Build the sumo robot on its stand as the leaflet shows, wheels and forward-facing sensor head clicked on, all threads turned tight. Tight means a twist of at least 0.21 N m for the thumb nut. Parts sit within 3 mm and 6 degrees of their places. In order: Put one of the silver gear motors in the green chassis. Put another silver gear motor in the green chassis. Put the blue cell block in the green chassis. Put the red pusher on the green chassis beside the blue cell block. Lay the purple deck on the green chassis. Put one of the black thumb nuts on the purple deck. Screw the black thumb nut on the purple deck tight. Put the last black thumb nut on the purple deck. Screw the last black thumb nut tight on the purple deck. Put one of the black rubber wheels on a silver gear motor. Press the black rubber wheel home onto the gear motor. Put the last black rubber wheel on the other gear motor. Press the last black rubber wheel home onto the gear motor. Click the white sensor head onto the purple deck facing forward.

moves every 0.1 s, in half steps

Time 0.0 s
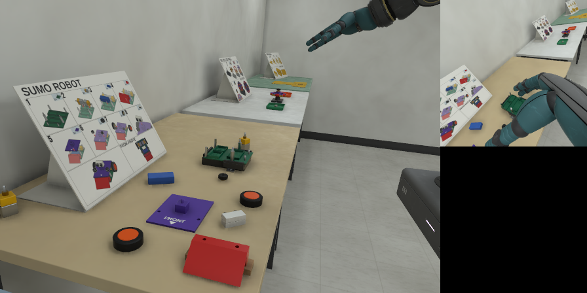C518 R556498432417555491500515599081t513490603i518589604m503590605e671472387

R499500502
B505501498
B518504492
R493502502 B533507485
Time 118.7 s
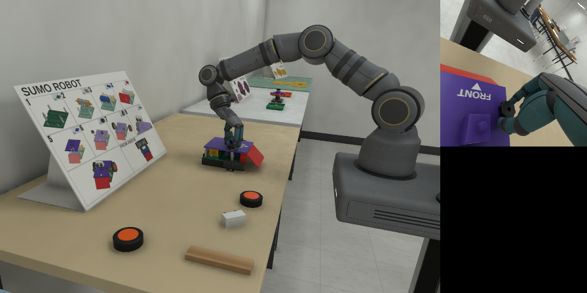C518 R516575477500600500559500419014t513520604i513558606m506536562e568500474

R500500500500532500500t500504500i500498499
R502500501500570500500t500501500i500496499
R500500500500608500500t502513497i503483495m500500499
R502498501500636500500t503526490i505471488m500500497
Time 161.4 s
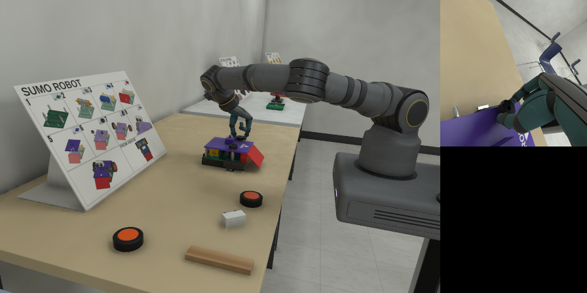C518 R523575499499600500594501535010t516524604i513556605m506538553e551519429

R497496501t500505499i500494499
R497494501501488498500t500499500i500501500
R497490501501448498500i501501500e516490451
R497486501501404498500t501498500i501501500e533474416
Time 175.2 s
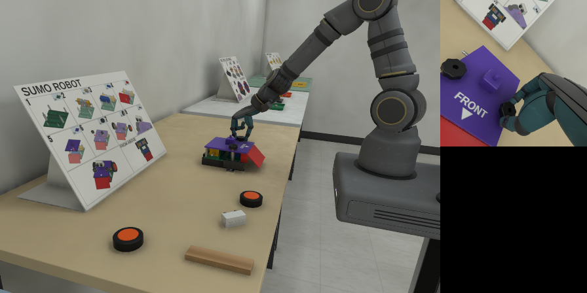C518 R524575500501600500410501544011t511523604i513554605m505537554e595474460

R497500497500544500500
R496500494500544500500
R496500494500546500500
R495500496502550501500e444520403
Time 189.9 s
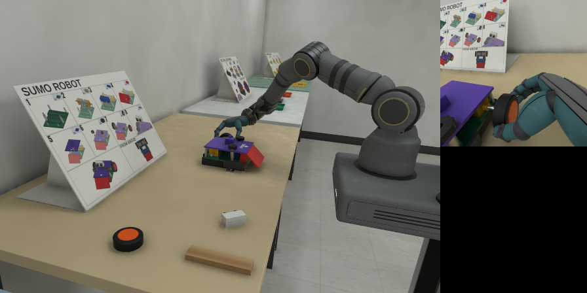C518 R513582516477562425404500530049t511508604i517569605m503570605e569511484

R500498496492500504500
R498500493
R497500490496500500500t503523496
R496500488
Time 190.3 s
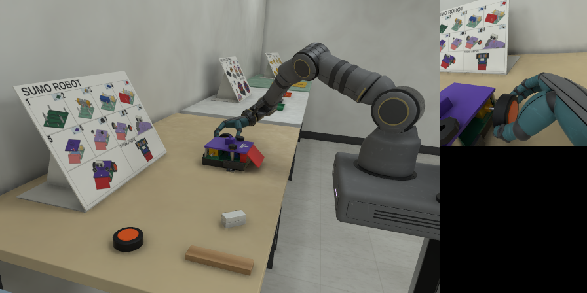C518 R512582515476559423404500530049t511508604i517569605m503570605e569512484

R495498485
R494498483
R492498480
R494500481
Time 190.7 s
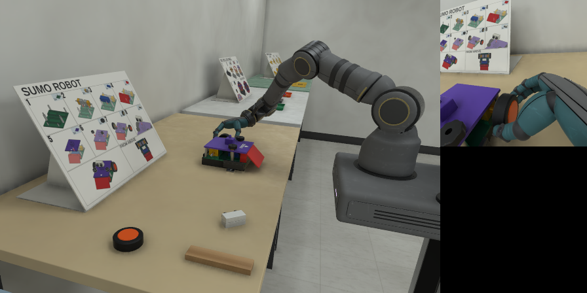C518 R511582512476559423404500530049t513508604i517569605m503570605e568510483

R497500486
hold
hold
hold
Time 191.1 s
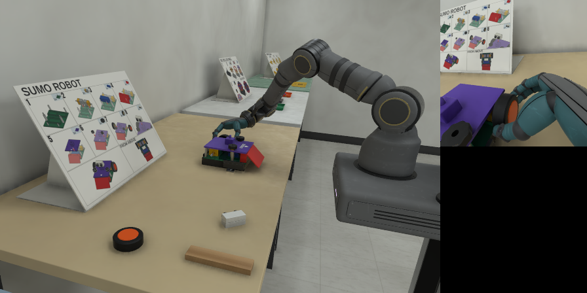C518 R511582511476559423405500530049t513508604i517569605m503570605e568509482

hold
Rt501512499i500493499m500495499
Rt500499500i500499500m500499500
Ri500501500m500501500
Rt500499500i500502500m500502500
Rt500499500i500502500m500503500
Rt500498500i500503500m500503500
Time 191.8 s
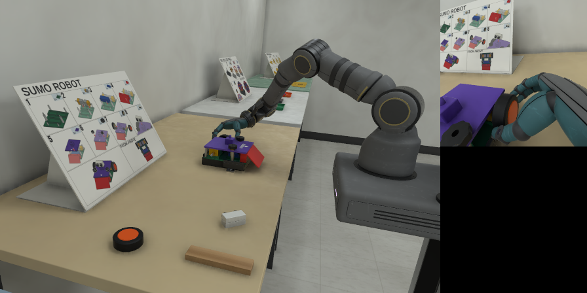C518 R511582511476559423404500530054t513505604i518572605m503573605e568509482

Rt500492500i500508500m500508500
Rt500493500
Rt500495500
Rt500499500
R502498507
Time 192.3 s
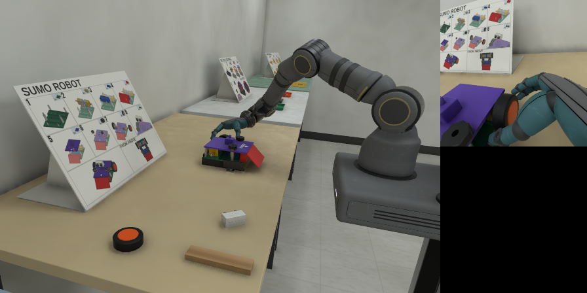C518 R511582511476559423404500530069t512498604i518579605m503580605e568509482

R506498519
R508500531
R512500536
R510500531
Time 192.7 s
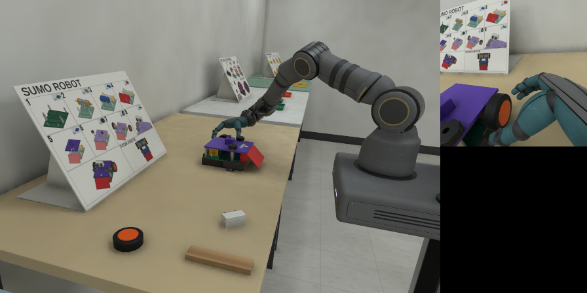C518 R512582514476559423404500530068t512499604i518579605m503580605e569511484

R508498520
hold
hold
hold
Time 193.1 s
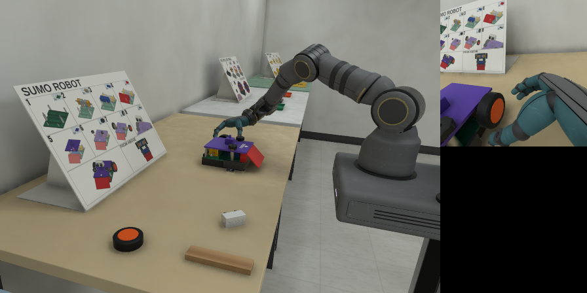C518 R513582517476559423404500530068t512499604i518579605m503580605e570513486

hold
R510504497t500506500i500494500m501494500e495500496
R519506494t500511500i500488500m501489500
R527508491t500512500i500488500m500488500
R529508490t500507500i500495500m500498500
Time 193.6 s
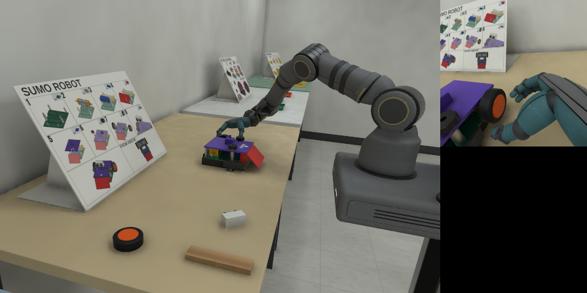C518 R515583516476559423405500530050t513507605i518569605m504571605e569512485

R526506488t502525496i500484498m500492499
R519504488t500502500i500499500m500497500
R509502488t501516497i500489499m500491499
R502502488t499491501i500506501m500501500
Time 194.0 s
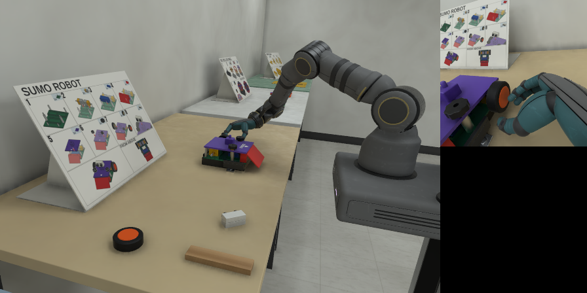C518 R519583514476559423405500530031t513520604i518562605m504565605e570510484

R497502484
R495500483
R494498483i500503500
R492500480i501503500
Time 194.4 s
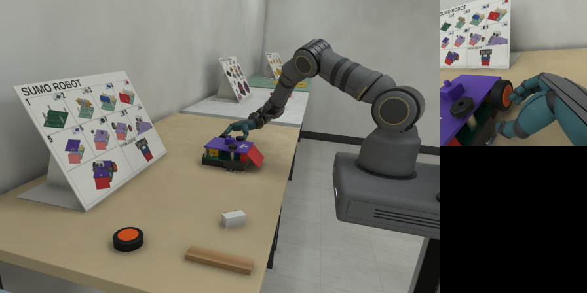C518 R519584513476559423405500530040t512513604i517565605m504567605e569509483

R490500475
R488500470
R488502464i502503501
R485502460i502503501
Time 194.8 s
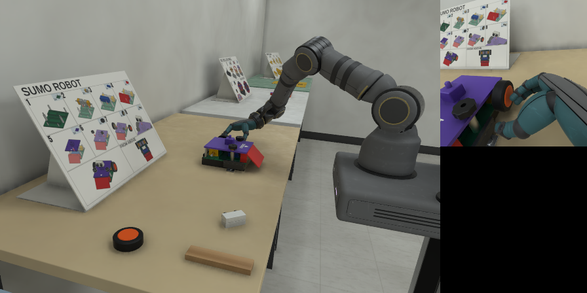C518 R519583512474560424405500532041t512513604i515565604m504567605e569507482

R484504458i504503501
R484504458i506503501
Ri507503502
hold
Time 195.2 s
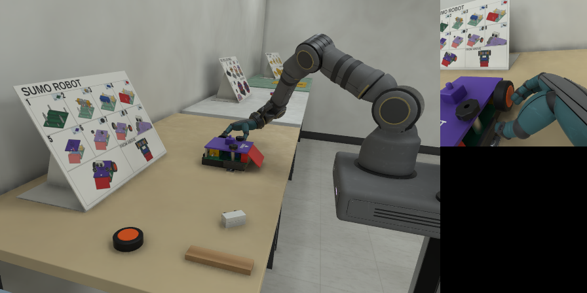C518 R519583511473560425406500534042t512512604i514567604m503567605e569506481

Ri508502502
R482506461
Ri509502502
Ri509502502
R487506478i510502502
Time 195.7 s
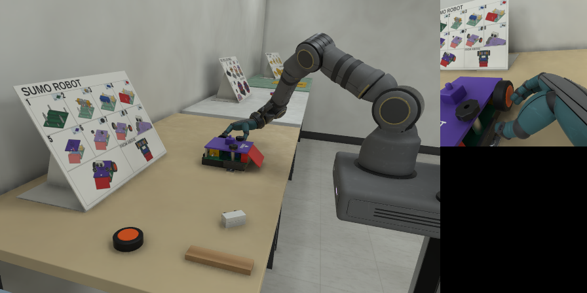C518 R519583511472560425406500535042t512512604i514566605m503567605e569505481

R497506509i510502502
R496496539500488500500i510502502
R491474560508492503500e507534528
R471446549516496502500i506503500
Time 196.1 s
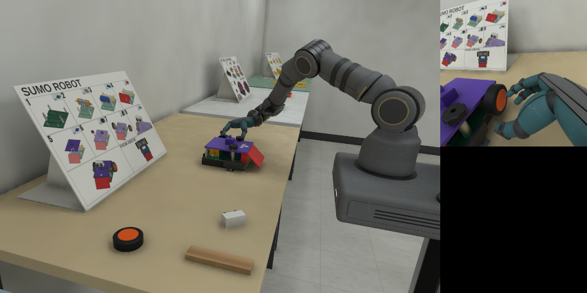C518 R518582516475560424405500531042t512512604i524568607m504567605e570510484

R445424510525500503500i498500499
R419410455526502503500i494499499
R406408419528502504500i493499499
R406414397526502503500
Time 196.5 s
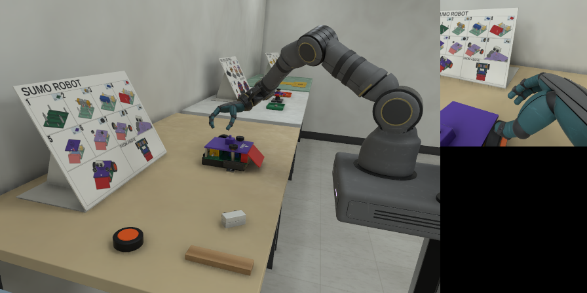C518 R505568511473571435405493531042t512512604i519567606m504567605e569501476

R407422387525500501500e502424396
R413430378522500499500e509434399
R415438373520498499500e514444405
R419446366517498500500e518454415
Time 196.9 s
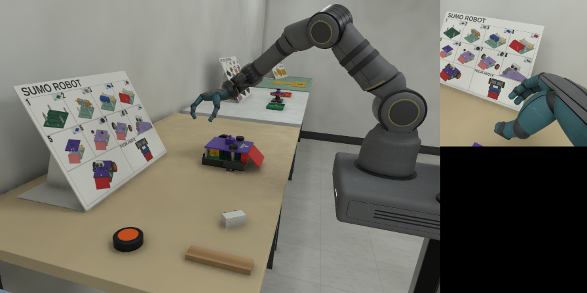C518 R490557492474579444405489529042t512512604i518567605m504567605e570489460

R423454361515496499500
R430464355514494497500
R433472352510492495500
R439482348508492496500
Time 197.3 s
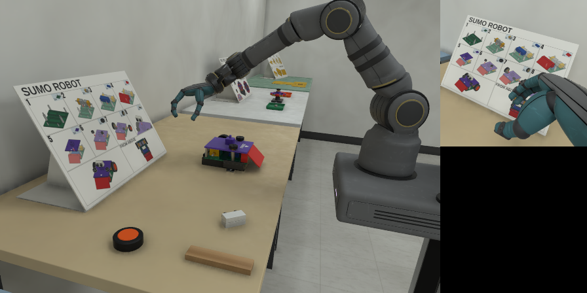C518 R480552471477583449404489526042t512512604i518567605m504567605e573484448

R443492347504490495500
R450500345502490494500e495504445
R456510343500488494500e488512446
R462520343498488495500e483518447
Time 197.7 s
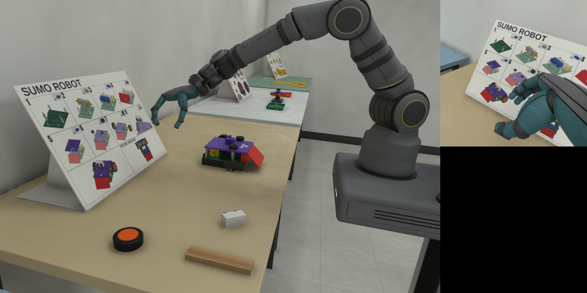C518 R471552443483585450402492519042t512512604i518567605m504567605e572484439

R467530345494488493500
R471538347491488495500
R475548348489488494500
R479556349489488494500
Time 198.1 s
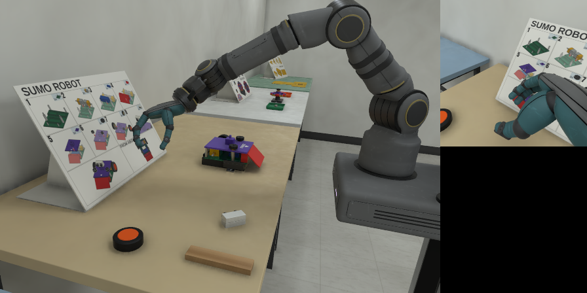C518 R467558417490583445401496513042t512512604i518567605m504567605e569488431

R483566355487488495500
R486572365489490496500
R490578383491490497500e467560462
R491576407
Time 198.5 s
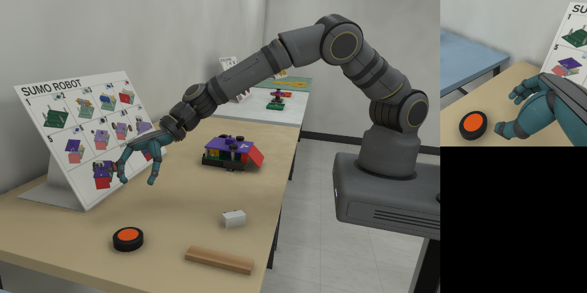C518 R465570395496580440400500507042t512512604i518567605m504567605e563497425

R496568437496496499500
R497550461
R500528483
R500512494
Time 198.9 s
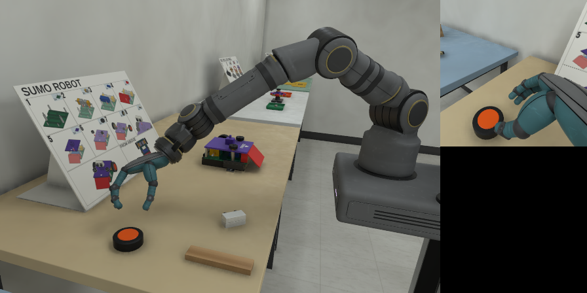C518 R464578388497579439400500506042t512512604i518567605m504567605e560503422

hold
hold
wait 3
R500498504
hold
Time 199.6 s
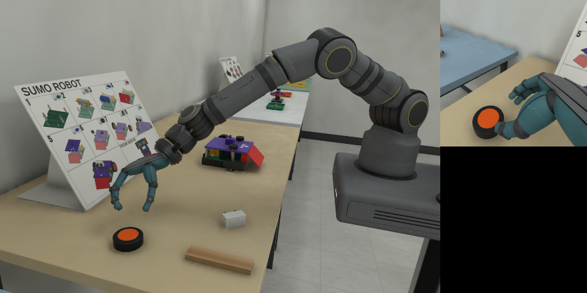C518 R464579388496579439400500506042t512512604i518567605m504567605e560504422

hold
hold
hold
R500516487t500494500i500505500m500505500
R500536472t500488500i500511500m500511500
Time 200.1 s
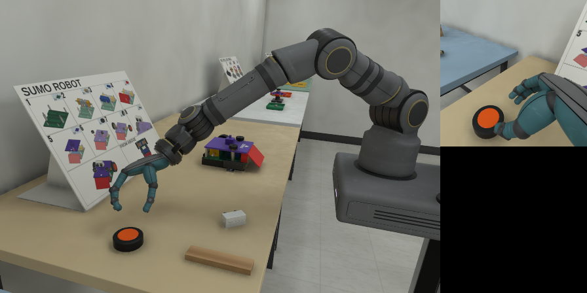C518 R464580387496579439400500506047t512510604i518569605m504570605e560504422

R500552460t500488500i500511500m500511500
R500552460
R500546466
R500534472
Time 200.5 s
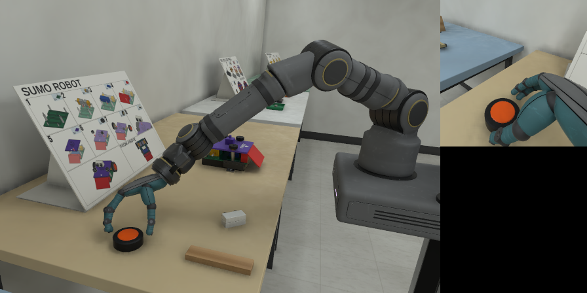C518 R464588381497579439400500506066t512500604i518579605m503579605e557510420

R500522483
hold
hold
hold
hold
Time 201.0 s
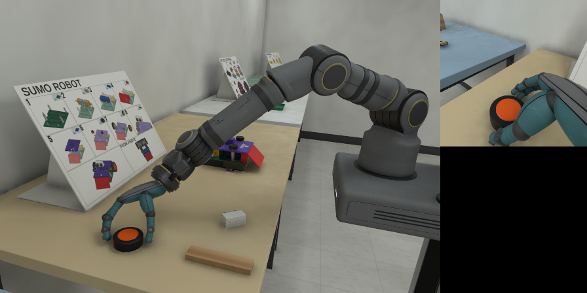C518 R464590379496579439400500506066t512500604i518579605m504579605e557512419

hold
Rt500505500i500495500m500495500
hold
Rt500505500i500495500m500495500
Rt500505500i500495500m500495500
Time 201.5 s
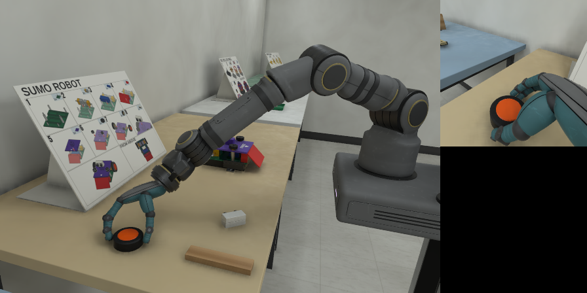C518 R464590379496579439400500506058t512504604i518574605m504575605e557512419

Rt500505500i500495500m500495500
Rt500505500i500495500m500495500
Rt500499500i499500500m499495500
Rt501505500i500497500m499499500
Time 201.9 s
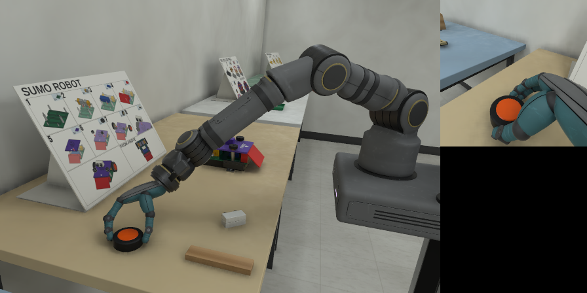C518 R464590379496579439400500506053t512505604i518571605m504571605e557512419

Rt501514500i500492500m500497500
Rt501523498i500487499m500495500
R501484503t501523497i500486498m500493499
R500458504502500501500t501523496i499485498m500492499
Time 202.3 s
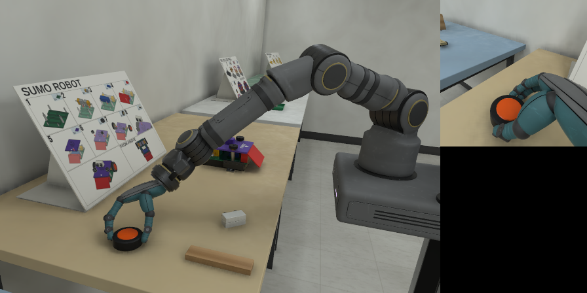C518 R464589379496579439400500506050t512508605i518570605m504571605e557512419

R508432520509500503500i499484498
R521416548520502509500
R538418582534506517500e558402504
R551430610548508520500e573396505
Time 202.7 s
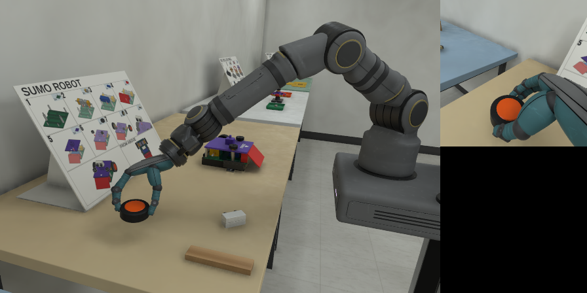C518 R467577388490586449401493507049t512508605i518570605m504571605e562501420

R559448624558512517500
R562466627564516511500
R558484619565518503500e567458463
R549494605560520499500e562494418
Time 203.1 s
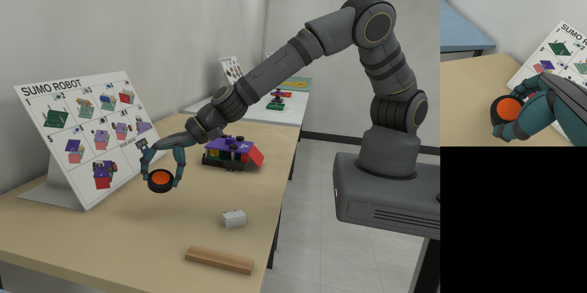C518 R476572408482597482402484511049t512508605i518570605m504571605e574488419

R541496592557518495500e559530385
R541496598560520492500e558572359
R545496610569524487500e555610352
R548494620577524482500
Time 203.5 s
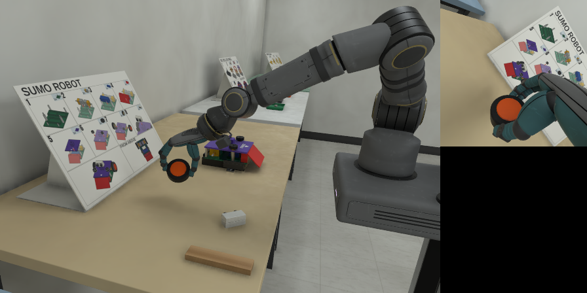C518 R483573426488598518403485517049t512508605i518570605m504571605e583496400

R548498624581524477500
R550508631581522470500
R551520638579522465500
R550532638571518464500
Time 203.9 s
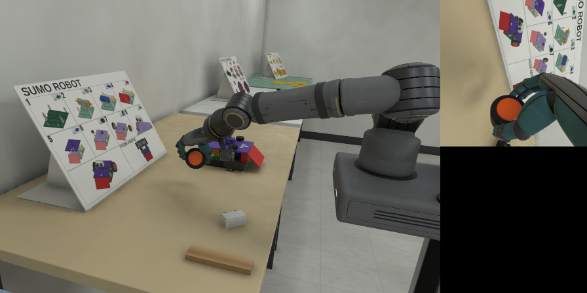C518 R492575448507581558403492523049t512508605i518570605m504571605e585517386

R544542629559514466500
R537546607542508473500e473582505
R527546582528504483500
R517534551516502491500
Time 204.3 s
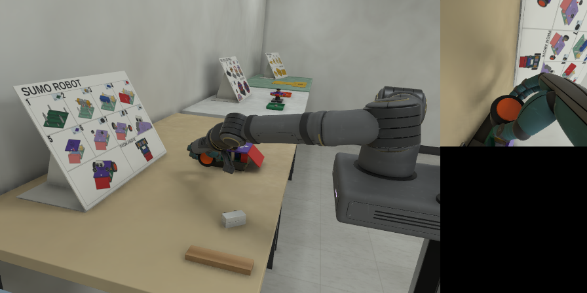C518 R498582466520563575404500527049t512508605i518570605m504571605e580531386

hold
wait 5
R499500502
hold
hold
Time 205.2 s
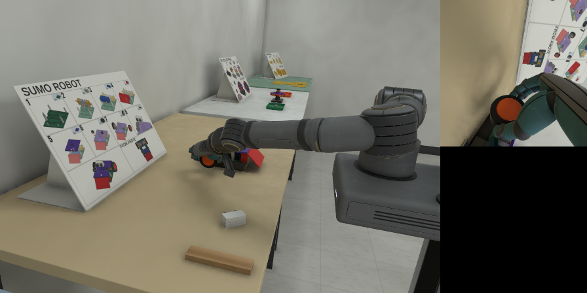C518 R499583468521561576404500527049t512508605i518570605m504571605e579535387

R501502509503500499500
R503502514507500498500
R506502519
R506500519
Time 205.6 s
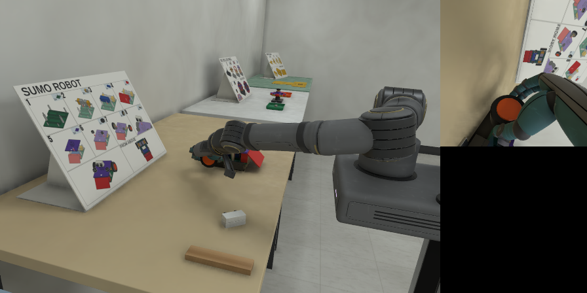C518 R499583470521559578404500527049t512508605i518570605m504571605e579536387

R507500522
R506500524
R505500521
R505500517
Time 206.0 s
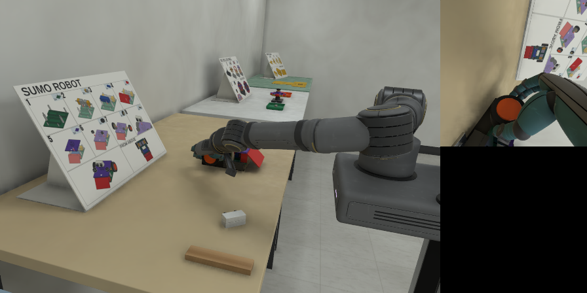C518 R500583473522559578404500527049t512508604i518570605m504571605e578535388

R503500510
hold
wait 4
R500500504
hold
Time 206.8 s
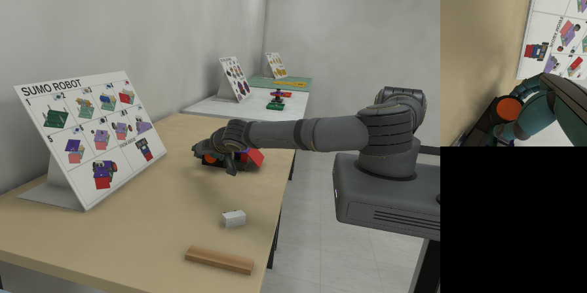C518 R500583473522559578404500527049t512508604i518570605m504571605e578535388

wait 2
Rt501517498i500488499m500494499
Rt500506500i500496500m500498500
Rt500499500i500501500m500501500
Rt500499500i500501500
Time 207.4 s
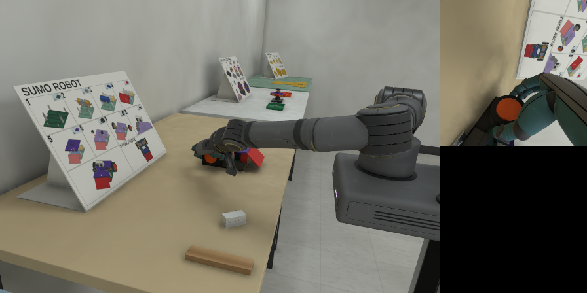C518 R500583474522559578404500527052t512507605i518571605m504572605e578535388

Rt500499500i500502500m500502500
Rt500498500i500502500m500503500
Rt500494500i500506500m500506500
Rt500492500i500507500m500507500
